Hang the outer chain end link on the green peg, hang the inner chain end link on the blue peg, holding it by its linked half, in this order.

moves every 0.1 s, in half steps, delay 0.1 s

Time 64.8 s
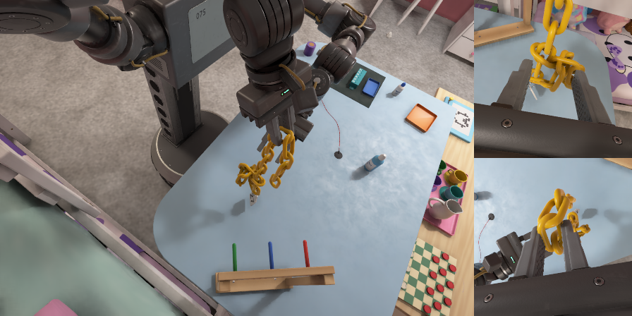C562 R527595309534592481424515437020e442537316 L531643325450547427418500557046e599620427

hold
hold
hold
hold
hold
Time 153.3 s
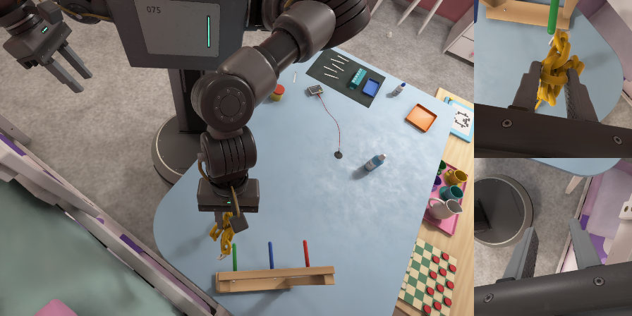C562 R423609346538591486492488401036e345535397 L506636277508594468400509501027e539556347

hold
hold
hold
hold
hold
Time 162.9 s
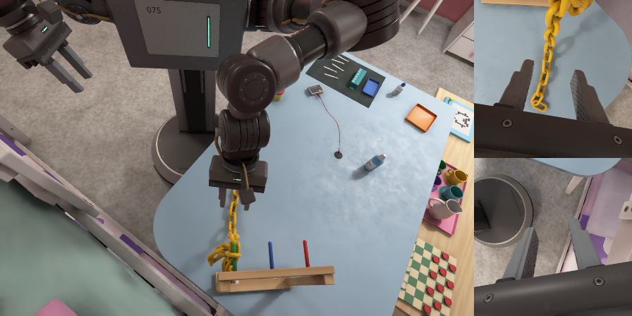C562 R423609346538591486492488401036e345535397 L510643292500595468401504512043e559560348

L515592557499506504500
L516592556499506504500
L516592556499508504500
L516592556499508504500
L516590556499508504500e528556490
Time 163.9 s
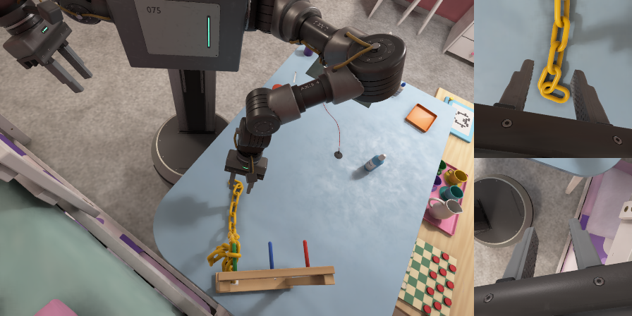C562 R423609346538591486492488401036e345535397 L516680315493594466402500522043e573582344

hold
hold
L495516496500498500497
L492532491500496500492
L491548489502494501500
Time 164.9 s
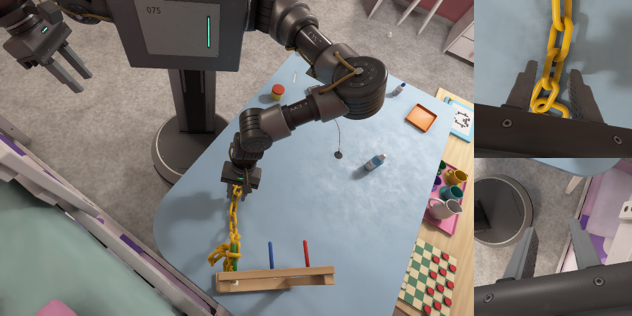C562 R423609346538591486492488401036e345535397 L514692312494594467402500518035e569592340

L499510496
hold
hold
L499498502500500500464
hold
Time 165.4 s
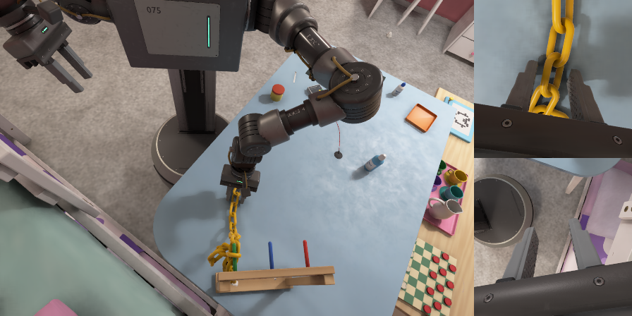C562 R423609346538591486492488401036e345535397 L514695311494594466402500518035e569594339

hold
hold
hold
hold
hold
hold
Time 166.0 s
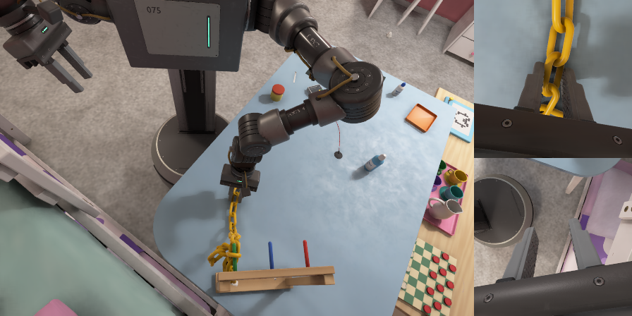C562 R423609346538591486492488401036e345535397 L514694311494594466402500518021e569594339

L510498495
L520498490e515494507
L535496484e525494512
L545496479e536496518
L555498474
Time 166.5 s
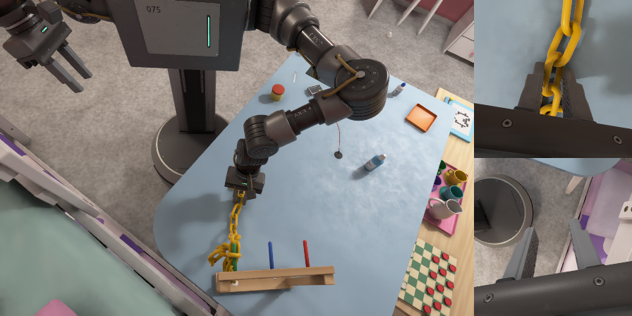C562 R423609346538591486492488401036e345535396 L520694308494594467402500518020e574593342

L558498471
L555500474
L547502478
L533504483
L520502490498500499514
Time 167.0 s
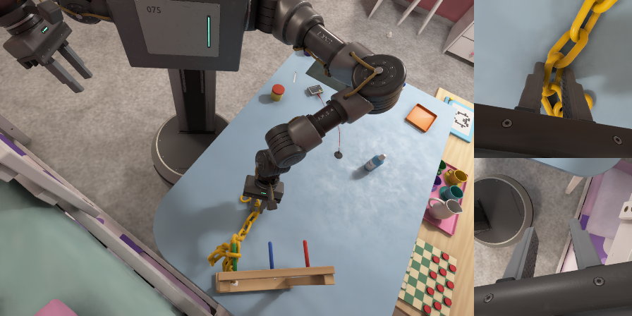C562 R423609346538591486492488401036e345535397 L532694302493594466402499518020e583594347

Le511510506
L504502499
hold
L500498500
L500486506
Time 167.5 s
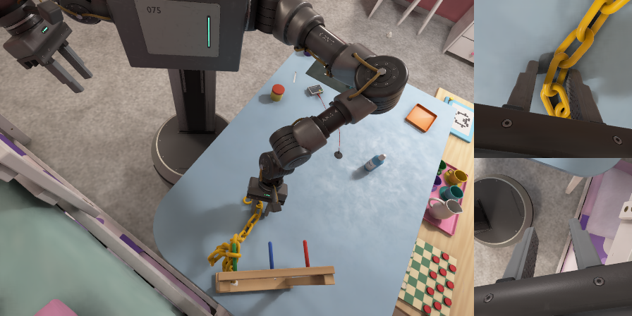C562 R423609346538591486492488401036e345535397 L533694301494594466402500518034e584596348

L501474511500498500500
L499464516499494502500
L496464520501488504503
L493474521500478506500
L493484516499470508505
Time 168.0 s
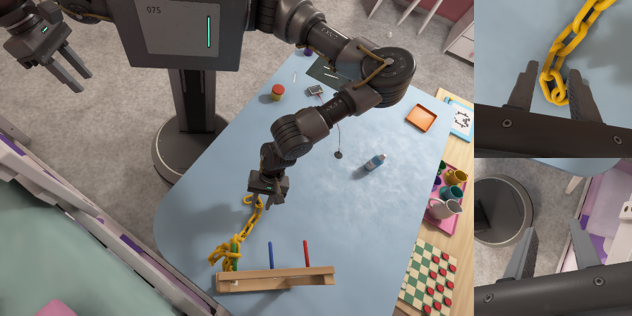C562 R423609346538591486492488401036e345535397 L533687305494594465400497510037e586591350

L489492515499466510500
L489494513498466512500
L489494515498466512500
L491494516499464510504e489488494
L490494518499464510500
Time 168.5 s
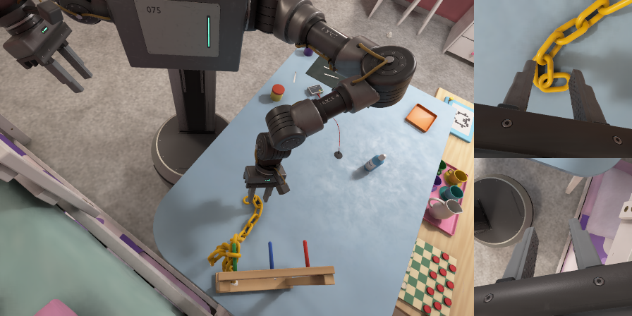C562 R423609346538591486492488401036e345535397 L530685309496593462403488479043e584590349

L488494517499466510500
L488494517498466512500
L488494517500464513504
L491496516501464511500
L488494517499464510500
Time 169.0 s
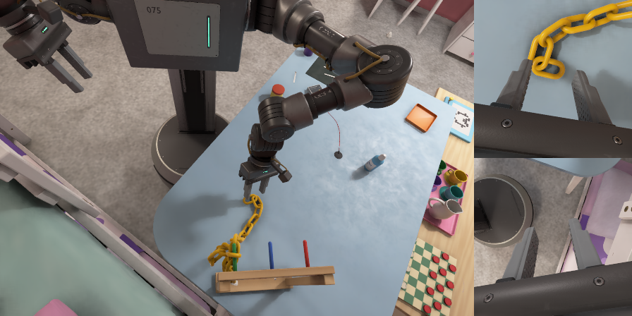C562 R423609346538591486492488401036e345535397 L527684313499592461416478451047e580589347

L488494517499464510500
L491494516499466510503
L491496514499472508500
L494496511498480506500
L496498505499490504500
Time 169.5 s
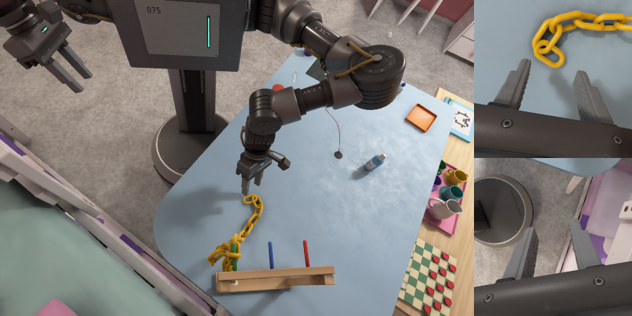C562 R423609346538591486492488401036e345535397 L525683317502592460433472431050e575587344

L499500502499496502500
hold
hold
hold
L504504495505508497500e507496504
L508508490509516497496
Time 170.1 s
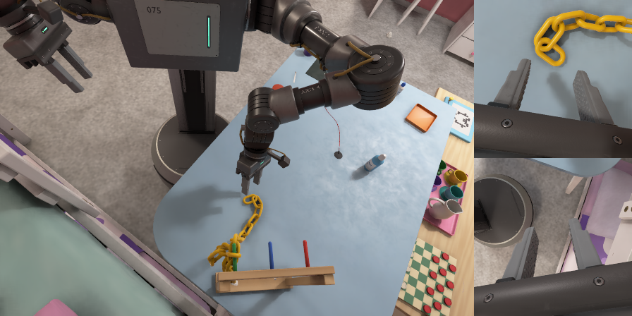C562 R423609346538591486492488401036e345535397 L525683317502592460434471430050e576587344

L514510483515524494500
L519514481517528493494
L521514480517532493500
L519514479517532493497
L519514479517532493500
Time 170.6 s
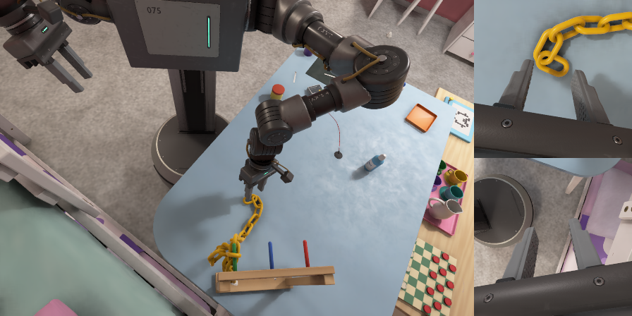C562 R423609346538591486492488401036e345535397 L529686313500596472418484444041e580589347

L519516481517530493500
L516520482513524494500
L511524485510518495497
L508528490
L502528494
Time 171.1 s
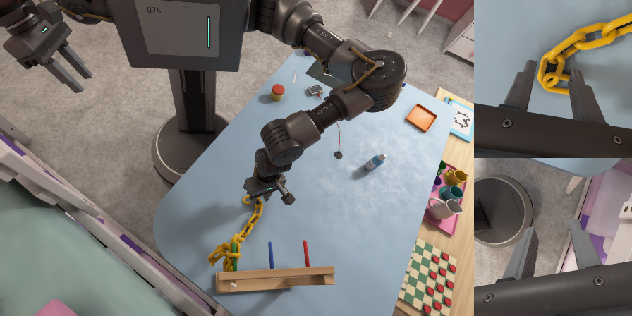C562 R423609346538591486492488401036e345535397 L533691308500599484408494462038e579592345

L501522498
L501514498
L501506498
hold
hold
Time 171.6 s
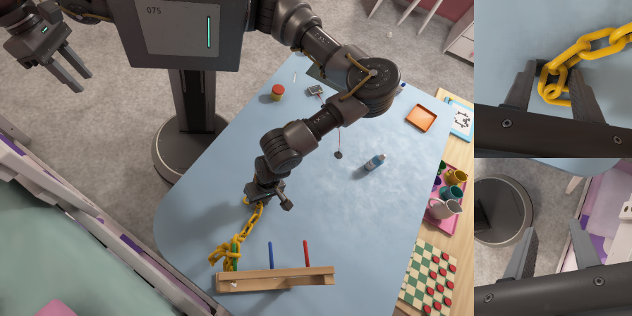C562 R423609346538591486492488401036e345535397 L533695308500599484408494462038e579595344

L499500502500500500462
hold
hold
hold
hold
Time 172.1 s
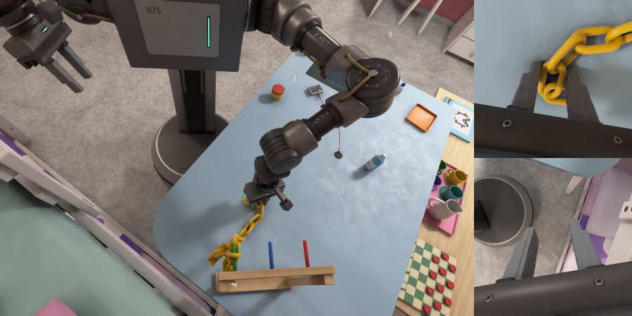C562 R423609346538591486492488401036e345535397 L533695308500599484408494462028e579595344

hold
hold
hold
hold
hold
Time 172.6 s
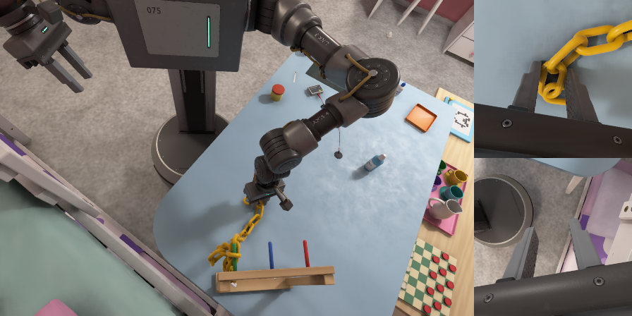C562 R423609346538591486492488401036e345535397 L533695308500599484408494462028e579595344

hold
hold
hold
hold
L499490502
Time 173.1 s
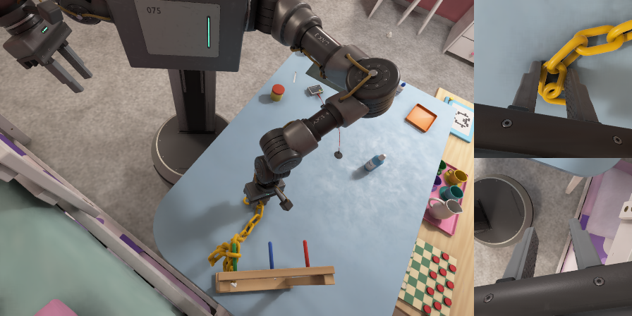C562 R423609346538591486492488401036e345535397 L533695308500599484408494462028e579595344

L498480506e496482501
L496470511503502499500e497472503
L494468517504506499500e495474503
L491468527509510499500
L492470531513512498500
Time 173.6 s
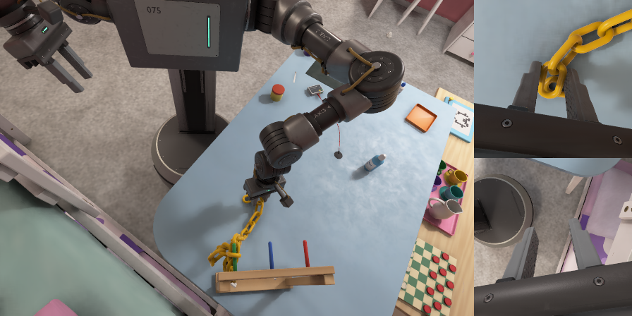C562 R423609346538591486492488401036e345535397 L532689310500599486407495464028e578589345

L493476529514512496500
L495482522511508497500
L496490511507504498500
hold
hold
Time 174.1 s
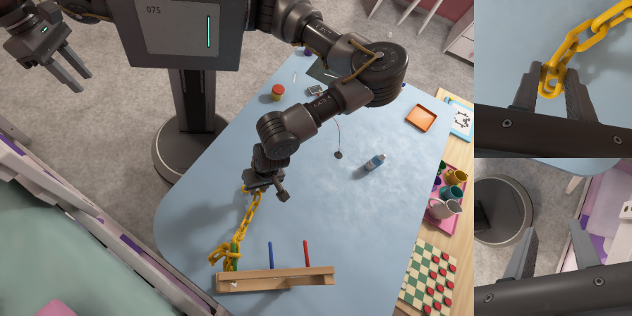C562 R423609346538591486492488401036e345535396 L531685316502600495404500471028e577586345

hold
hold
hold
hold
hold
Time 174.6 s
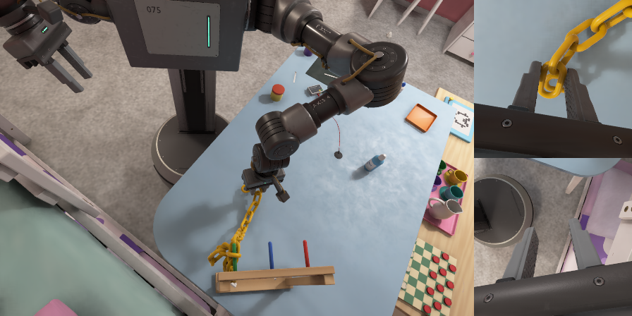C562 R423609346538591486492488401036e345535397 L531685316502600495404500471028e577586345

hold
hold
hold
hold
hold
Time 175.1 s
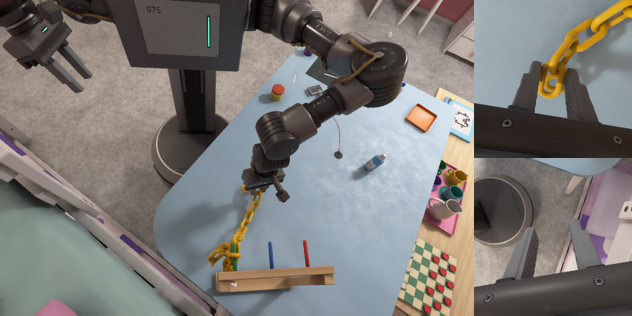C562 R423609346538591486492488401036e345535397 L531685316502600495404500471028e577586345

hold
hold
hold
hold
hold
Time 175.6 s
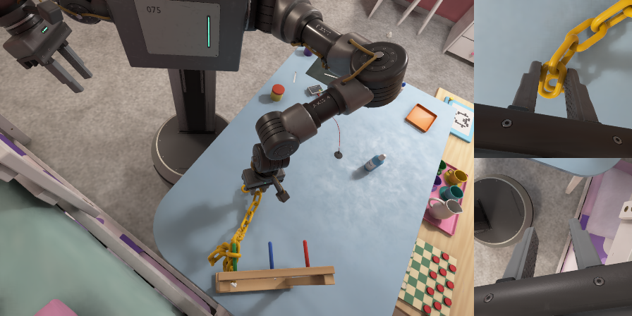C562 R423609346538591486492488401036e345535397 L531685316502600495404500471028e577586345

hold
hold
hold
hold
hold
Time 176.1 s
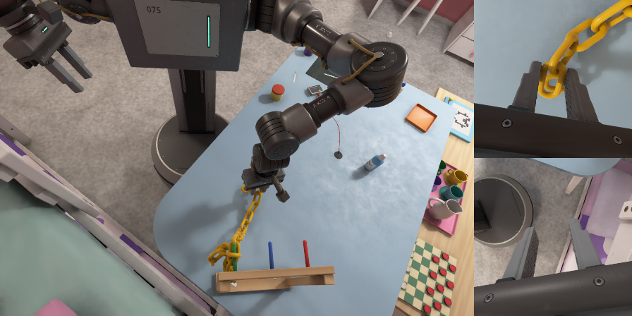C562 R423609346538591486492488401036e345535397 L531685316502600495404500471028e577586345

hold
hold
hold
hold
hold
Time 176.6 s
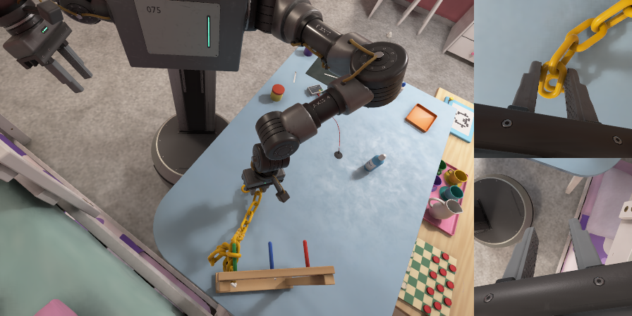C562 R423609346538591486492488401036e345535397 L531685316502600495404500471028e577586345

hold
hold
L500498500497500501500
L499492497491504501500
L500482494482506503500
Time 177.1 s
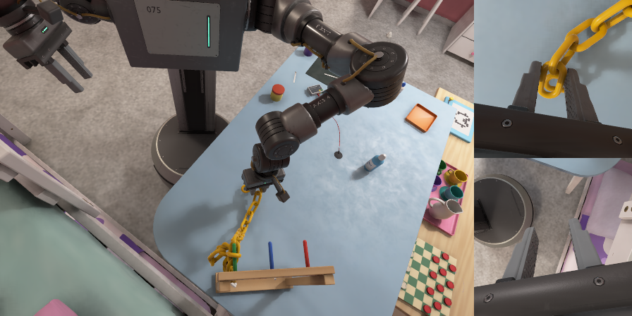C562 R423609346538591486492488401036e345535397 L531685316501600494404500471028e577586345

L502472488473508504500
L501466485467510504500
L499464485463512505500
L499462485463512505500
L501462484463512505500e529492526
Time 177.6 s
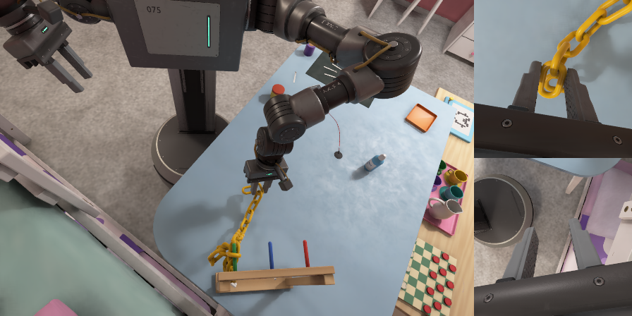C562 R423609346538591486492488401036e345535396 L531677313497595468402490481028e586583351

L499464483463512505500
L501466485463512503500
L501466485463512505500
L501468485463512505500
L501470485463512505500
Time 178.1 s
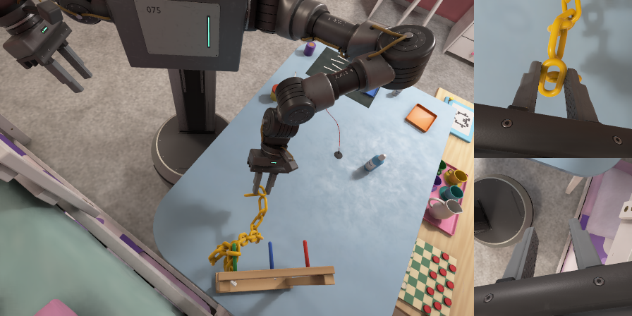C562 R423609346538591486492488401036e345535397 L531668309489580441402483495013e595585358

L498472487463510505500
L501484492476506503500
L501494498
hold
hold
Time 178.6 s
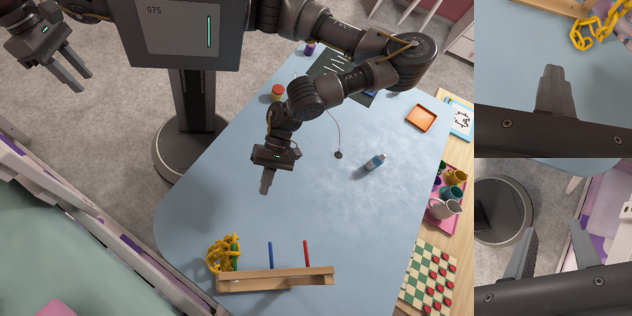C562 R423609346538591486492488401036e345535397 L531664306483566427402481505000e601591363

L500500500
hold
hold
hold
hold
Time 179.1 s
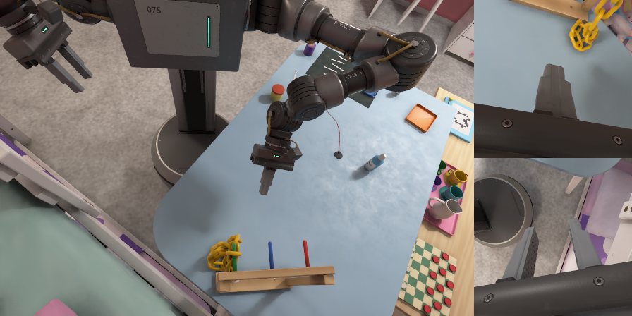C562 R423609346538591486492488401036e345535397 L531664306483566427402481505000e601592363

hold
hold
hold
hold
hold
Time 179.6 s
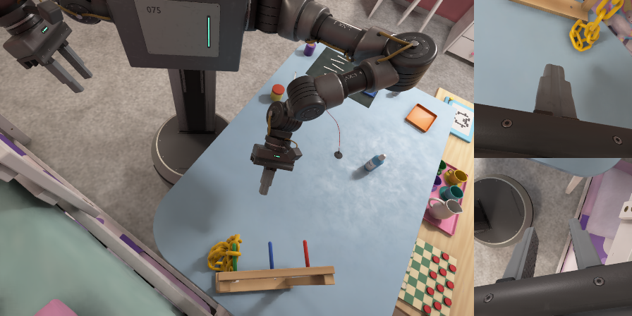C562 R423609346538591486492488401036e345535397 L531664306483566427402481505000e601592363

hold
hold
hold
hold
hold
